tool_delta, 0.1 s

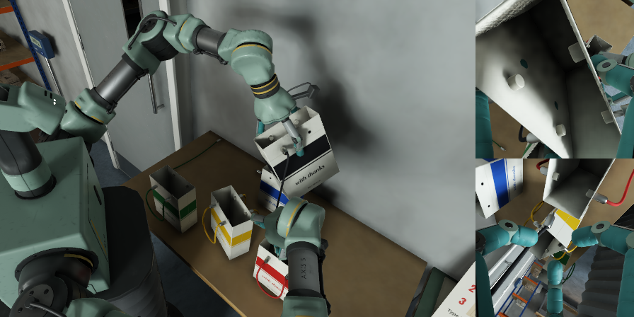R 133 663 448, -5 86 50, -79 27 -55, 40, tips 0 -28 133, 24 14 133, -24 14 132. L 153 464 568, 46 89 -5, 33 -22 -92, 68, tips 0 48 146, 36 -21 146, -28 -22 145. Base. Camera 1801, 4 68 73, 100 -6 0

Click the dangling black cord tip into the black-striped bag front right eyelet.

R499497518505503500498t500503500i498499500m501499500 L500500500500500500485t500488499i497509499m501506499 B500500500
